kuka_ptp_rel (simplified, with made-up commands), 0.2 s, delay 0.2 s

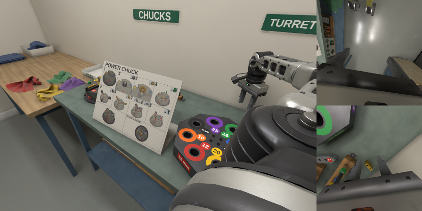R joints 94 111 -102 57 -91 81 -106, 107 -764 970, -3 -7 -100, 80 -60 2, 45. L joints 154 38 -118 95 138 -102 50, 357 188 1307, 0 0 -100, 0 100 0, 110. Torso joints 470. Base. Head -53 36. Camera 93 -70 1359, 49 -65 -58, -79 -61 0

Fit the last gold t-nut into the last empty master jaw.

R: PTP_REL {A1 0.62, A2 -0.75, A3 -1.01, A4 -5.09, A5 1.25, A6 -0.86, A7 -9.65}
